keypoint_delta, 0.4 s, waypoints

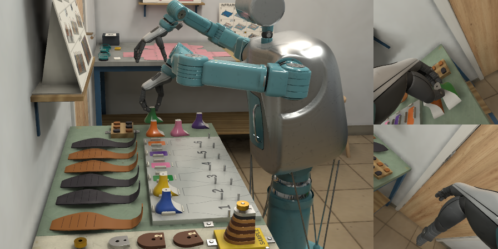R -138 392 1978, 0 100 0, -99 0 -12, 96, tips 15 -12 123, 24 105 124, 6 106 125. L -119 520 1717, 0 100 0, 96 0 29, 14, tips 16 -33 124, 24 -62 125, 7 -62 125. Base. Camera 602, 1 32 95, 100 -2 0

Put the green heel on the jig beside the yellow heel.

R501499500500500500500501500i499500500m500500500 L510450450487500496513500504t501490497i499506498m500505498 B500501499
